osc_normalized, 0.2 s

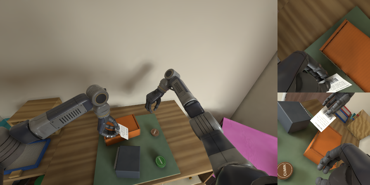R 601 -202 166, 0 0 -100, -18 98 0, 13, tips 15 33 124, 24 60 125, 6 61 125, -10 40 67, -21 39 59. L 499 27 169, -2 -64 -77, -2 -77 64, 0, tips 15 -40 123, 21 -51 125, 4 -53 125, -12 -48 122, -28 -50 109. Base. Camera 122 -18 644, 81 -16 -57, -19 -98 0

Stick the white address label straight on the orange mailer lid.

[0.000, 0.000, 0.000, 0.000, 0.000, 0.000, 0.74, 0.000, 0.000, 0.000, 0.000, 0.000, 0.000, 0.000, 0.000, 0.000, 0.000, 0.000, 0.000, 0.000, 0.000, 0.000, 0.243, -0.021, -0.024, -0.003, -0.003, 0.132, 0.99, 0.000, 0.000, 0.000, 0.000, 0.000, 0.000, 0.000, 0.000, 0.000, 0.000, 0.000, 0.000, 0.000, 0.000, 0.000, 0.000, 0.000, 0.000]
